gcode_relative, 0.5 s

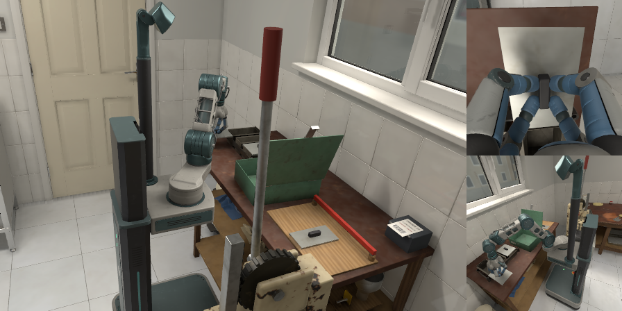R 397 526 104, 0 12 -99, 72 69 9, 23, tips 0 -21 156, 21 0 156, 0 21 156, -21 0 156. Base. Camera -342 -1219 915, 39 80 -45, 91 -41 8

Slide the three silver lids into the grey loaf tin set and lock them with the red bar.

G91 G1 X8.4 Y-0.4 Z-0.9 A-0.6 B0.0 C0.0 S7.8
